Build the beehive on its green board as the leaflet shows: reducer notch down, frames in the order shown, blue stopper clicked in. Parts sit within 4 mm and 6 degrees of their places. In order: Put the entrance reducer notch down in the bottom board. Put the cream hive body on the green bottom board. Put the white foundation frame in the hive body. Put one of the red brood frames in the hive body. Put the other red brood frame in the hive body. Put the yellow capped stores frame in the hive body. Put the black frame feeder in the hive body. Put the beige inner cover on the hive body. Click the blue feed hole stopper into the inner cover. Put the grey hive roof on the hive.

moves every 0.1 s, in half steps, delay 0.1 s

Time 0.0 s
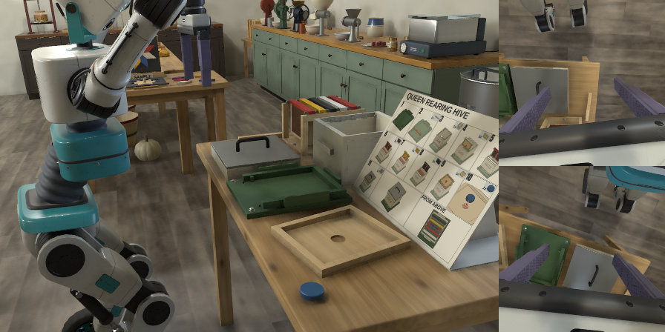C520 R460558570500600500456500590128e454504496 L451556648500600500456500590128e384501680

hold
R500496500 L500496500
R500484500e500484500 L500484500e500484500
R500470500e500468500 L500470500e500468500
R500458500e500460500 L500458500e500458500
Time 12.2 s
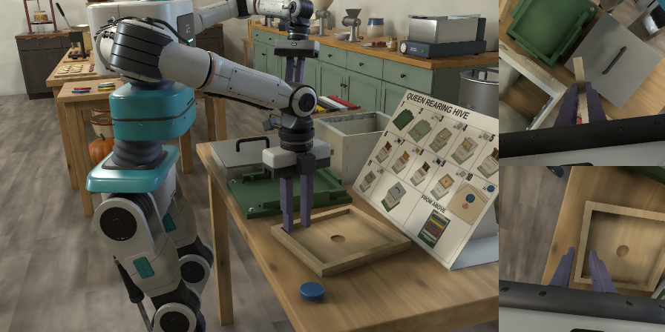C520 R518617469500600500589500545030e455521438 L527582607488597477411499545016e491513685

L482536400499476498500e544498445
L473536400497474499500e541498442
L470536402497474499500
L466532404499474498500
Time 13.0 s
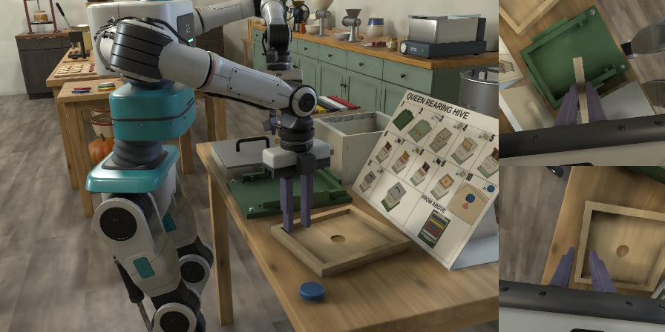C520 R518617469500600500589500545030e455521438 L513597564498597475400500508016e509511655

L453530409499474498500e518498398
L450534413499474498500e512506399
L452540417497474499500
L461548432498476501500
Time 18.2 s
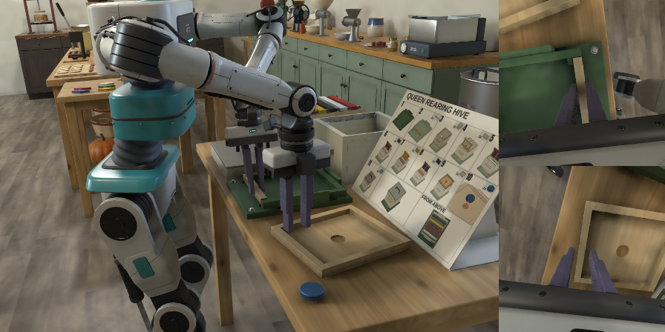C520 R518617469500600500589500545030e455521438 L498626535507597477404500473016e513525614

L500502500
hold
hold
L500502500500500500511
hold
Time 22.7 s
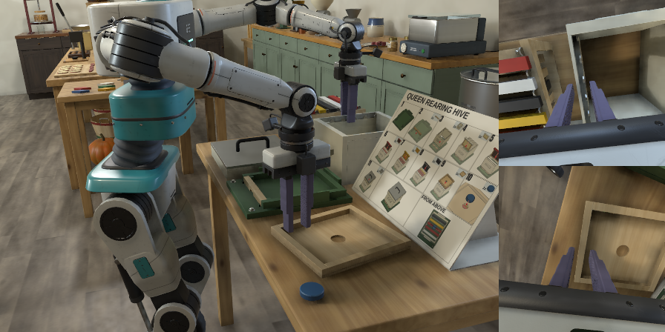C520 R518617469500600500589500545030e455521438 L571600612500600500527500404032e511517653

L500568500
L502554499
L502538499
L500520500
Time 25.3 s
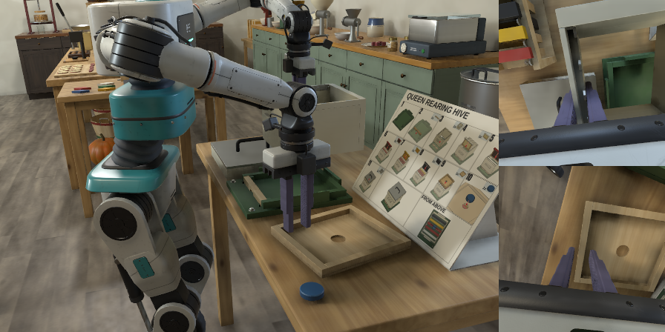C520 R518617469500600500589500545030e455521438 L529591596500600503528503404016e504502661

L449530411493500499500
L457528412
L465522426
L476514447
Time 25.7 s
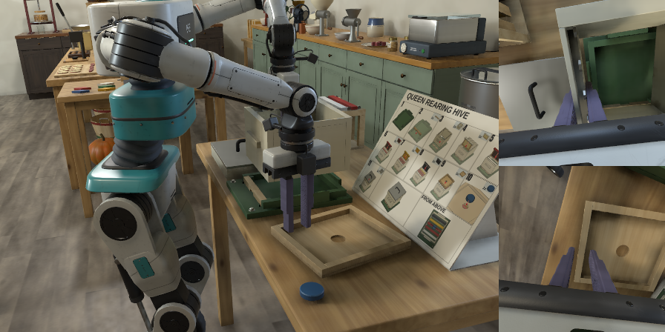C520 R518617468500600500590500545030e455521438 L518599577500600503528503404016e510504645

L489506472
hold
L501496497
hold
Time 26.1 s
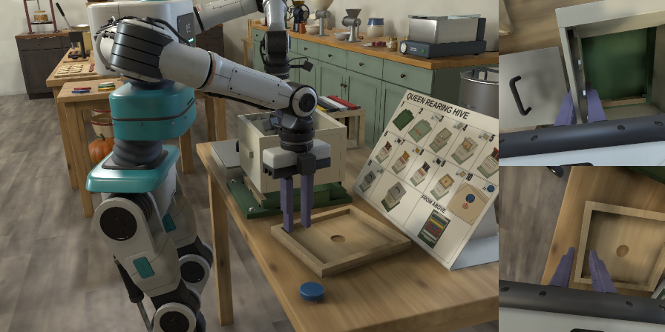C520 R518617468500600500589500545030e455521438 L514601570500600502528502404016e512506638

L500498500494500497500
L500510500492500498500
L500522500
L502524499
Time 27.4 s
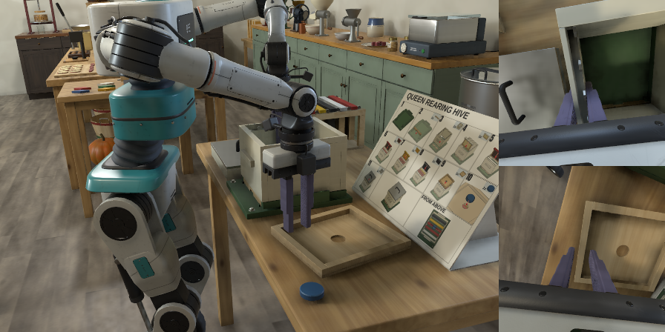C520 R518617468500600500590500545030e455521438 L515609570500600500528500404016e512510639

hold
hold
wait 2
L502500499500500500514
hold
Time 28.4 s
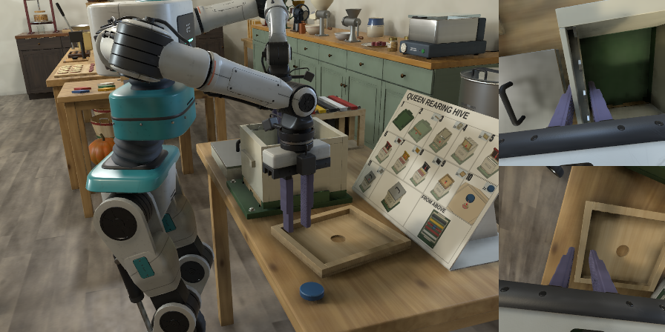C520 R518617469500600500589500545030e455521438 L515609570500600500527500404030e513510639

L500496500
L500468500e494474501
L500438500e489460509
L498414501
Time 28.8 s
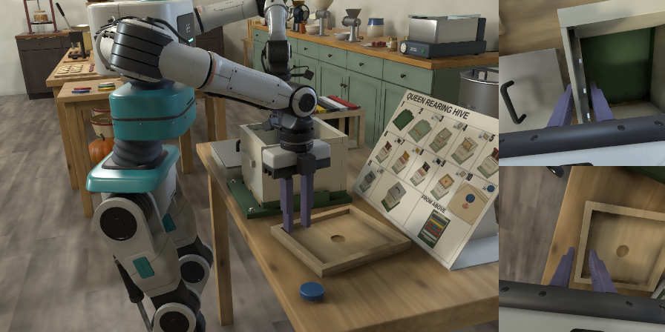C520 R518617469500600500589500545030e455521438 L515606570500600500528500404030e512508639

L498400501500502500497
L503400505500510500500
L506410510501520502500
L515420522501528502500
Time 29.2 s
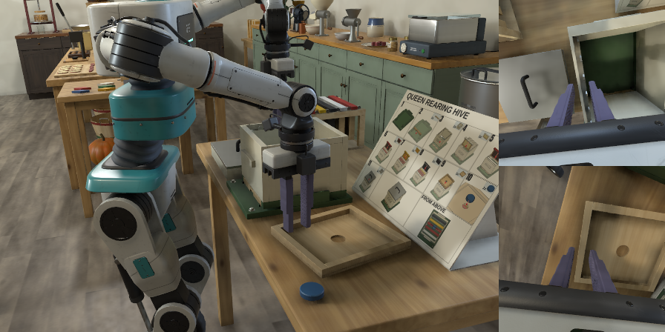C520 R518617469500600500589500545030e455521438 L515585571501600499525499403028e508498644

L524430535503532501500
L535444549502534499500
L544456560500536500500
L547472570500536500500
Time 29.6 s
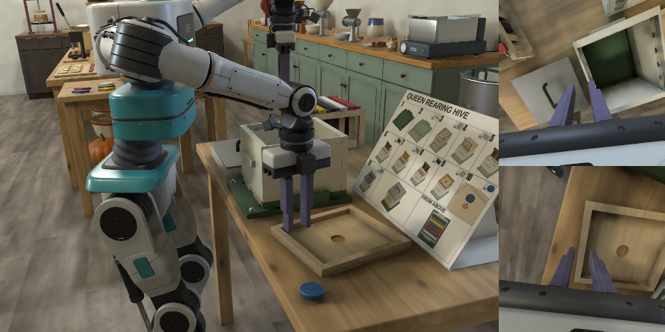C520 R518617468500600500589500545030e455521438 L521570578501600500501500400027e505494652

L550488575500536500500
L549502578502538499500
L547512579503538501500e484520548
L546520580503538501500e484520544
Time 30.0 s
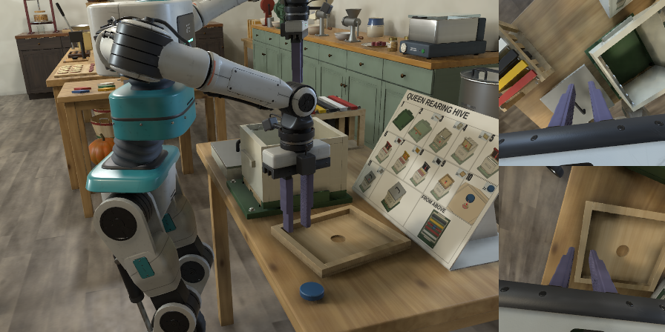C520 R518617469500600500589500545030e455521438 L531566594500600499473499404027e501499664

L545522578500536500500
L543524579500536500500
L543526579502538499500
L542526577501538497500
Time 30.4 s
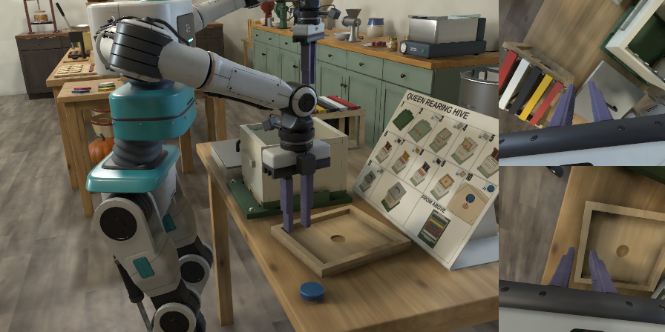C520 R518617469500600500589500545030e455521438 L541571612499600499448499415027e498504674

L542528577502538499500
L542528577502538499500
L542528577500536500500
L542528577500536500500
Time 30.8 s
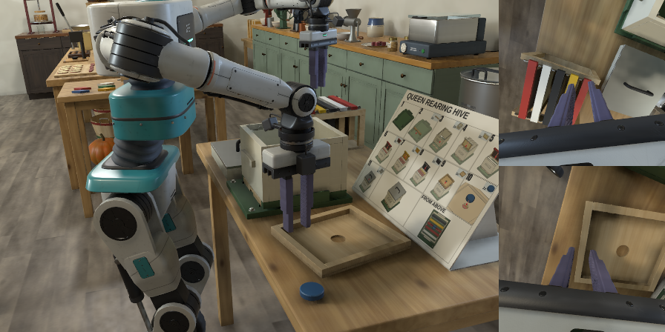C520 R518617469500600500590500545030e455521438 L550577629500600500425500433027e495510680

L544528576501538497500e494512510
L544528576501538497500
L540524574502536499500
L533522562502530499500
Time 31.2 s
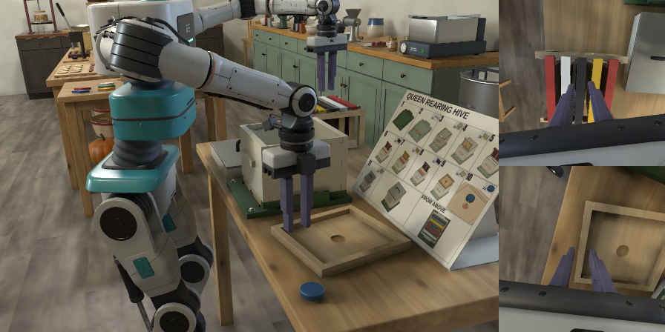C520 R518617469500600500589500545030e455521438 L559582644500600499411500454027e494514682

L526516545502522499500
L513508523
hold
hold
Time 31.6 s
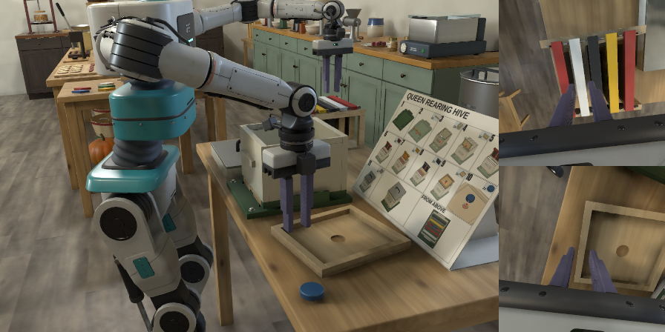C520 R518617469500600500589500545030e455521438 L565587656500600500404500472027e495516682

L500500500
hold
L503512501500502500500
L504534500
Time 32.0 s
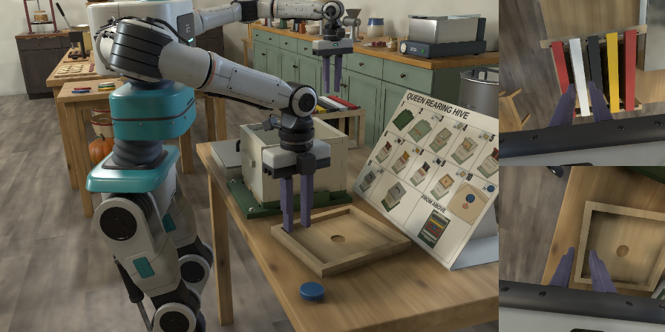C520 R518617469500600500589500545030e455521438 L565587656500600500404500472027e495516682

L504544500
L502540499
L500526500
L500512500
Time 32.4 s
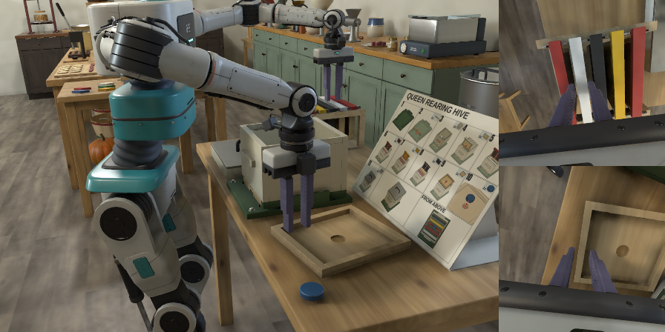C520 R518617469500600500589500545030e455521438 L566595656500600500404500473027e496520681

hold
hold
L500500500500500500473
hold
hold
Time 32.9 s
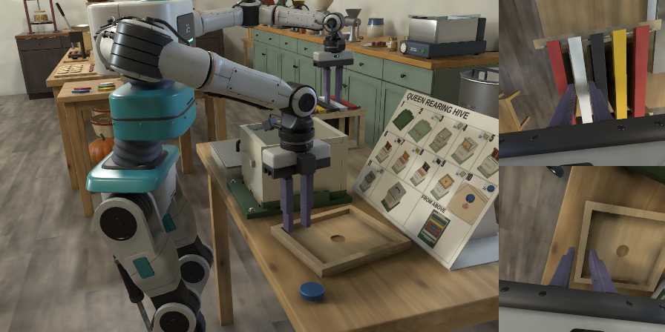C520 R518617469500600500589500545030e455521438 L566596656500600500404500473027e496520681

hold
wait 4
L500470500
L500438500
L500416500
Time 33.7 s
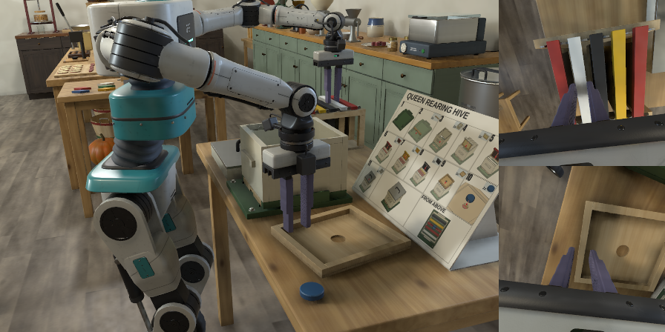C520 R518617469500600500589500545030e455521438 L566594656500600500404500473021e496519681

L498408501
L500404500
L499404498e499456487
L496410493500500500500
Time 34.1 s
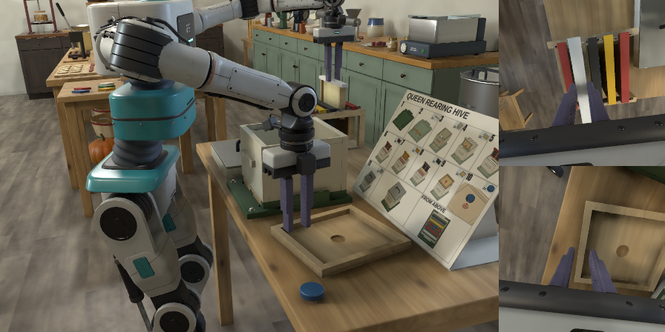C520 R518617469500600500590500545030e455521438 L566574656500600500404500473021e495512681

L492414486
L481422467
L469432449
L459444431
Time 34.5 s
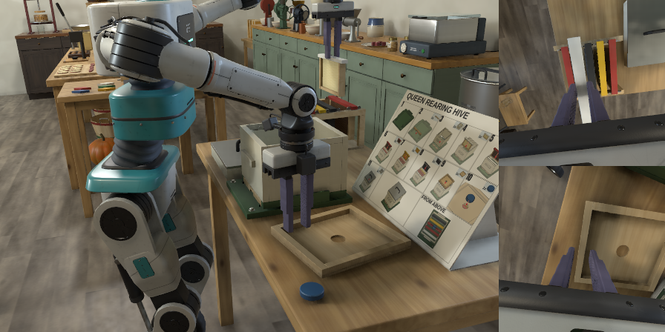C520 R518617469500600500589500545030e455521438 L564555653501600500404500473021e494504678

L453454421
L450468413
L448478410e501478486
L448484408e503478482
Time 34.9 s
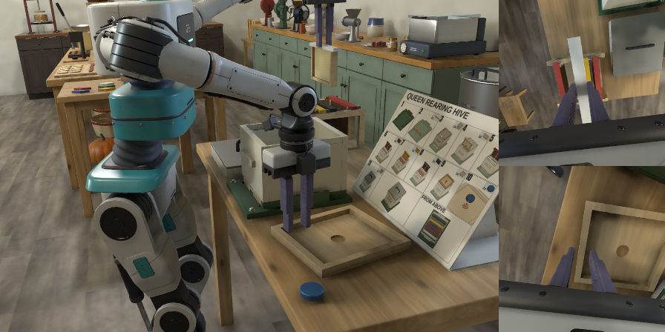C520 R518617469500600500589500545030e455521438 L554545636501600500404501473021e494499676

L448490408e508480477
L448496408
L449498407
L449502407
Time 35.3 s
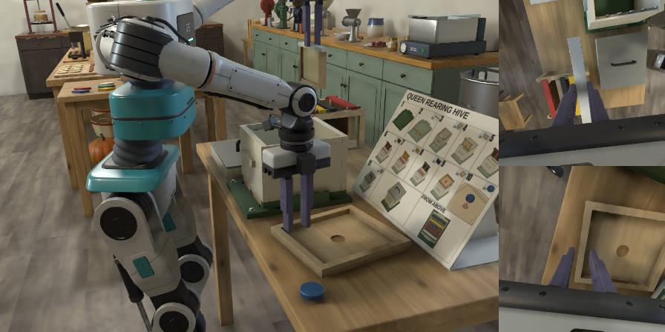C520 R518617469500600500589500545030e455521438 L542543616501600500404501473021e495494671

L449506407
L449510407
L449512407e513480446
L449514407
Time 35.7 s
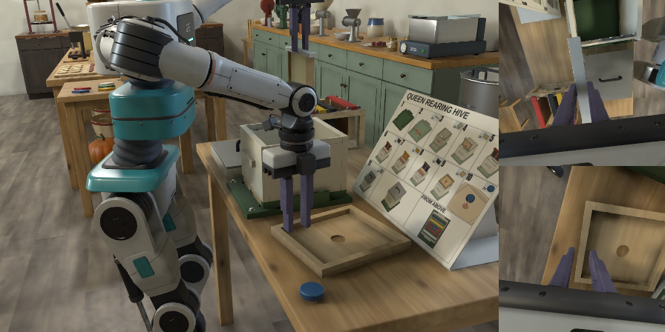C520 R518617469500600500590500545030e456521438 L531544595501600501404501473021e499491661

L450514409
L452516408
L452518408
L452522408
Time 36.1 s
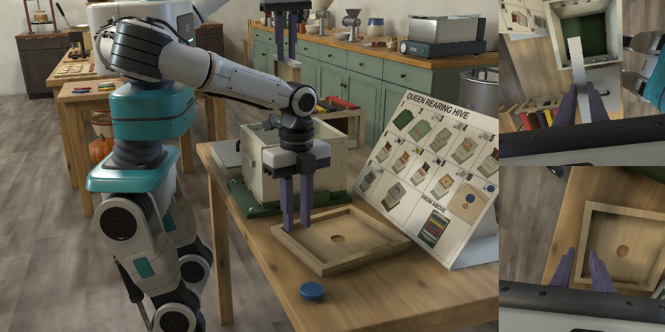C520 R518617469500600500589500545030e455521438 L520547575500600501404501473021e502487647

L453522409
L453524409e499494418
L455524413
L464520429
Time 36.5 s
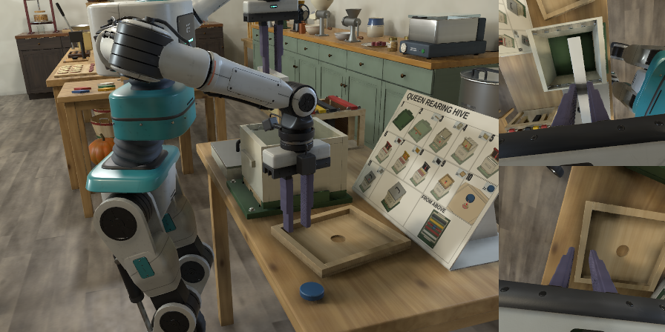C520 R518617469500600500589500545030e455521438 L509552555500600501404500473021e503486629

L475516448
L487510473
hold
hold
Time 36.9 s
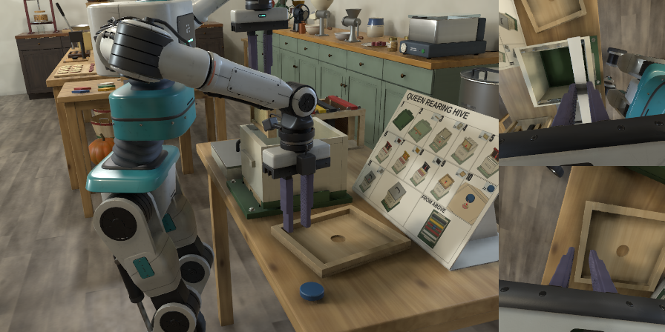C520 R518617468500600500589500545030e455521438 L503556543500600500404500473021e502487618

hold
L502524499
L503552498
L502568499
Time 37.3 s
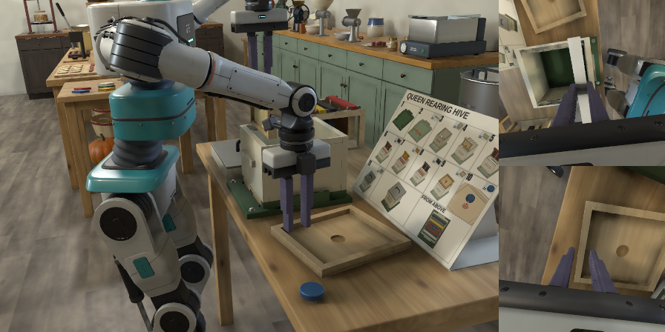C520 R518617469500600500589500545030e455521438 L503558543500600500404500473021e503488618

L500572500
L500574500
L500572500
L500562500
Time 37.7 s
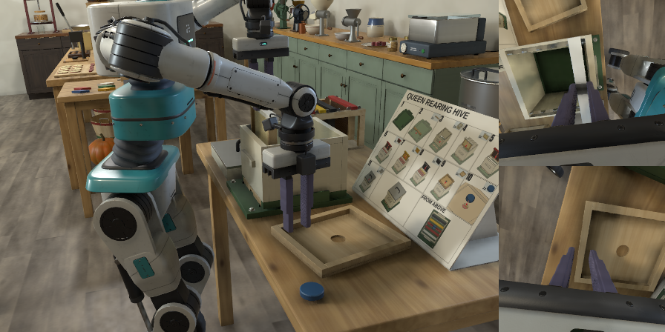C520 R518617468500600500589500545030e455521438 L503571542500600500404500473021e506494616

L500548500
L500526500
L500508500
hold
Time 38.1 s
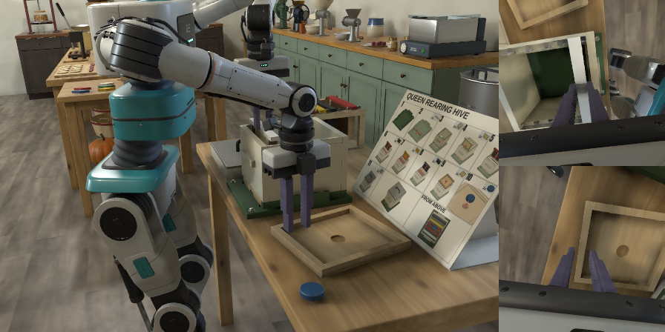C520 R518617468500600500590500545030e455521438 L503584542500600500404500473021e508499615

hold
L500506500
L498512501
L498516501
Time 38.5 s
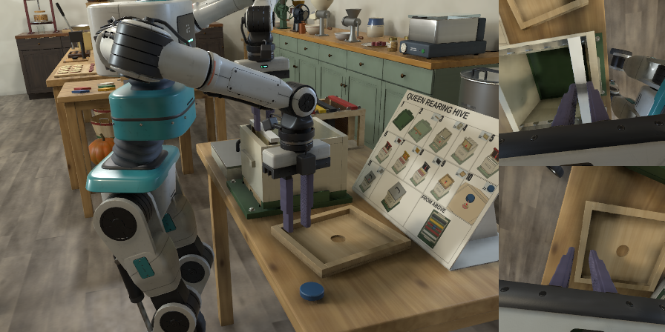C520 R518617468500600500590500545030e455521438 L503585542500600500404500473021e508499615

L500512500
L500506500
L500502500
hold
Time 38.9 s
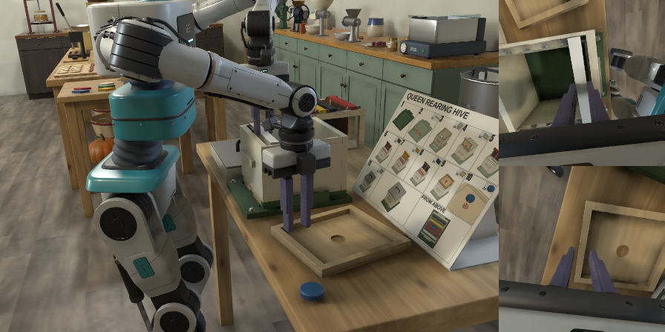C520 R518617469500600500589500545030e455521438 L503587543500600500404500473021e508501615

hold
L500500500501498502510
L500500500501498502506
L500500500500500500500
hold
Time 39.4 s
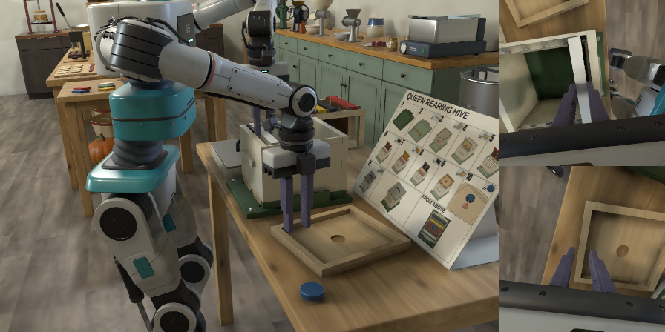C520 R518617468500600500589500545030e455521438 L503588543500600500404500472021e509501615

hold
hold
L500486500e496486500
L501460502
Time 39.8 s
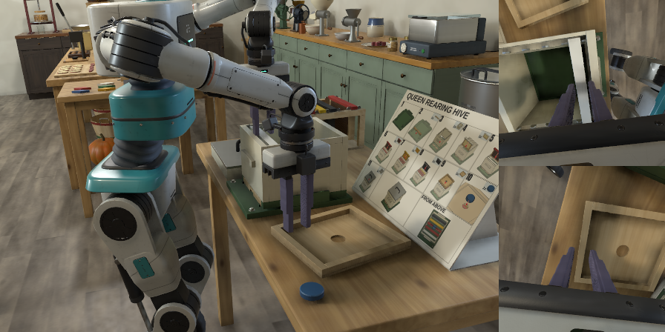C520 R518617469500600500589500545030e455521438 L503588543500600500404500472027e508501615

L507444512
L512442530
L520450551
L525462573
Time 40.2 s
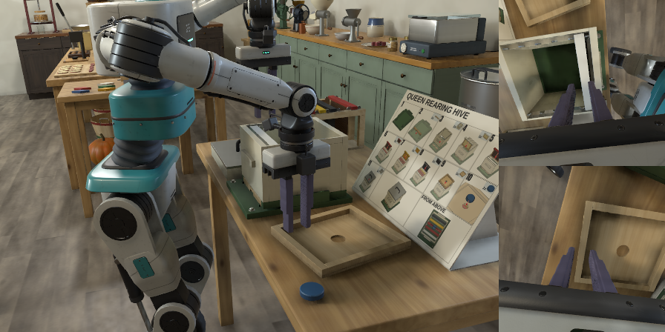C520 R518617468500600500589500545030e455521438 L505576547500600500404500472027e507495619

L531478586
L531492595
L532502597
L530510598
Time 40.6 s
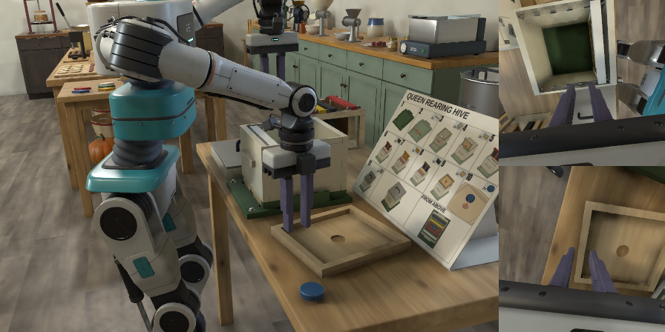C520 R518617469500600500589500545030e455521438 L512572566500600499404500472027e507493638

L530514598e481510587
L530516598
L530518598
L530520598
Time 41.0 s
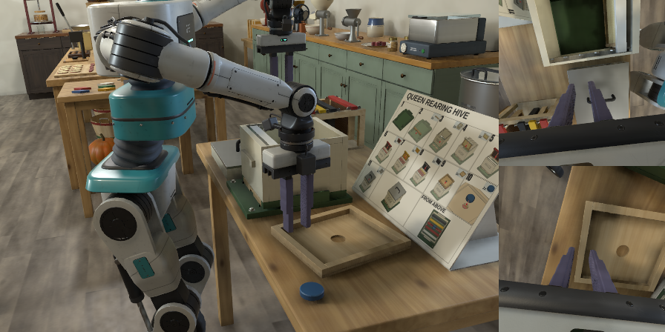C520 R518617468500600500589500545030e455521438 L519575588500600499404500472027e503497658

L530520598
L529522596e463522569
L529522596e461520561
L530520598
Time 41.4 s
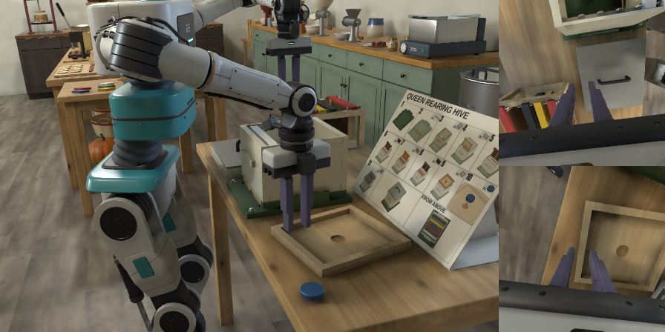C520 R518617469500600500589500545030e455521438 L526579609500600500404500472027e496502676

L532522597
L531522595
L529520596
L529520596
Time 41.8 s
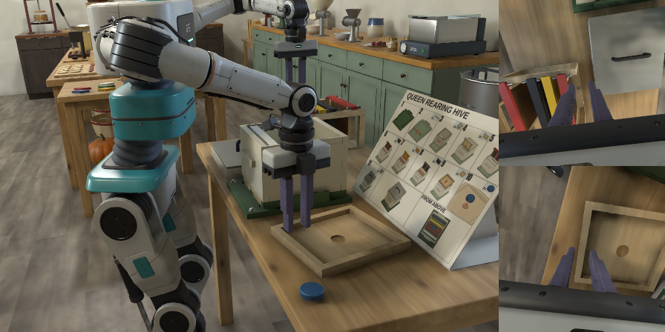C520 R518617469500600500589500545030e455521438 L532584631500600500404499472027e487509688

L528518585e469514527
L522514566e479506516
L514506540
L507502517
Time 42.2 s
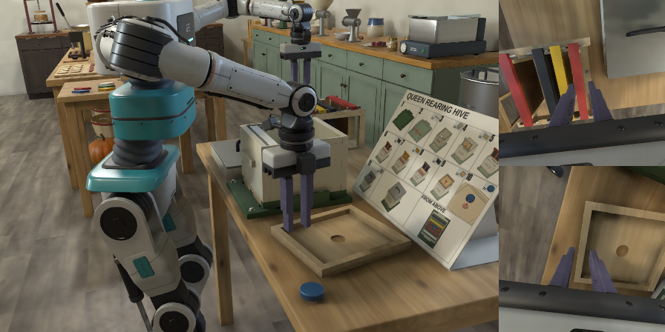C520 R518617469500600500589500545030e455521438 L538588647500600500404499472027e480512694

hold
hold
hold
hold
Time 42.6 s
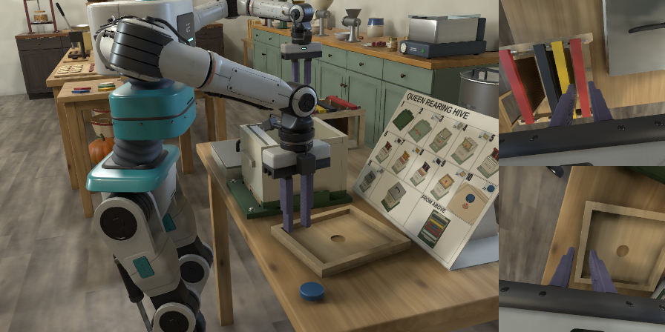C520 R518617468500600500590500545030e455521438 L538588649500600500404500472027e479513695

L502522499
L502544499
L500546500
L500532500
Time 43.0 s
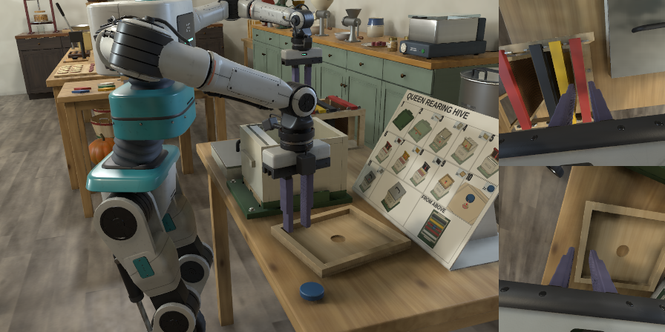C520 R518617469500600500589500545030e455521438 L538594648500600500404500472027e480514694

L500518500
L500506500
hold
L500500500500500500473
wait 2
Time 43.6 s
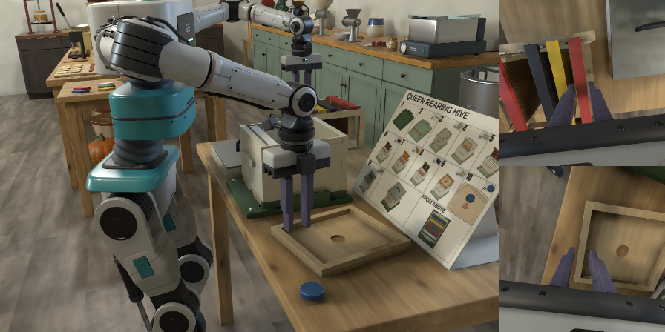C520 R518617469500600500589500545030e455521438 L538597648500600500404500472027e481516694

hold
hold
hold
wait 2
L500470500
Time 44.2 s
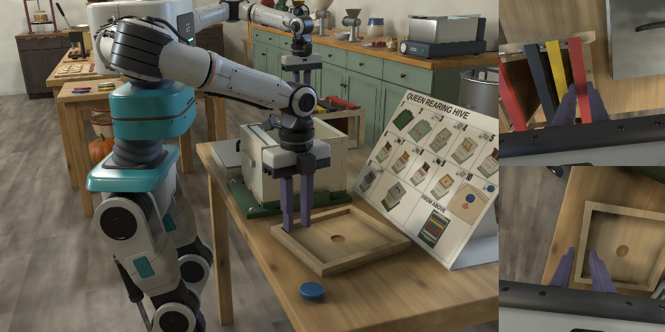C520 R518617469500600500589500545030e455521438 L538597648500600500404500472021e481516694

L500436500
L500414500
L500404500e494468497
L500402500e494464494
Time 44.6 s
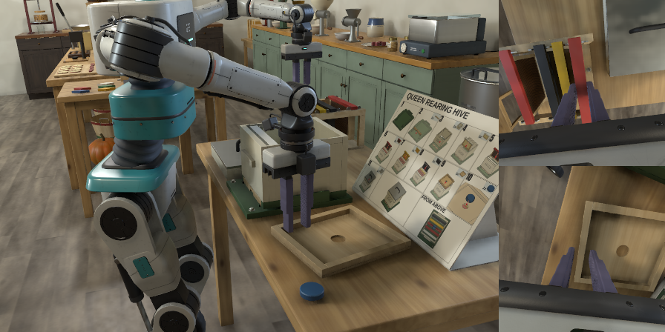C520 R518617469500600500589500545030e455521438 L538585648500600500404500472021e479513695

L499404498e498466492
L497416490
L493432479
L485442453
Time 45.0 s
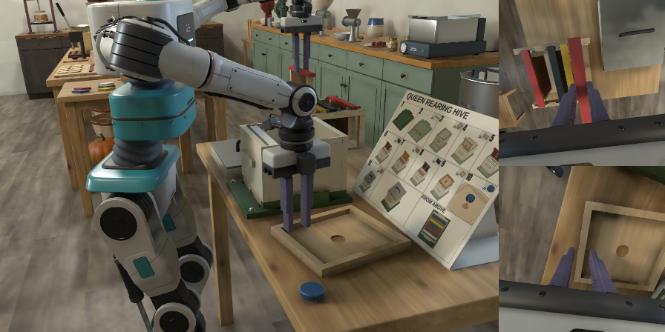C520 R518617469500600500589500545030e455521438 L538565648500600500404500472021e479506693

L479446427
L474454409
L471462401e528460456
L474470398e529458449
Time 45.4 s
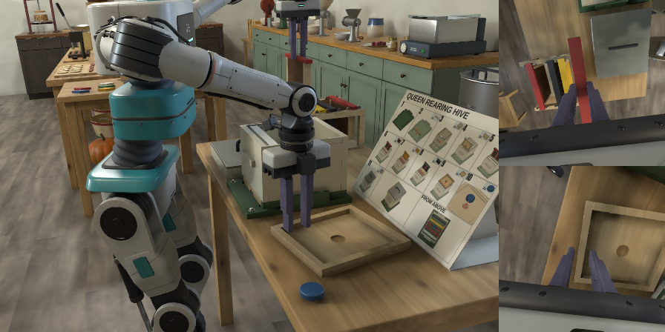C520 R518617468500600500590500545030e455521438 L534553633500600501404500472021e483499687

L476474397e532462443
L476478397e533466440
L476482397e531468434
L476486394e530470428
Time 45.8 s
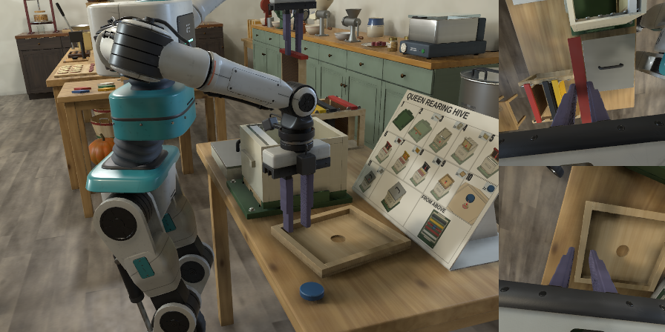C520 R518617469500600500589500545030e455521438 L528547611500600501404500472021e490490674

L478488393e528472424
L476490394e523474420
L476494394e521480416
L477500396e518484414
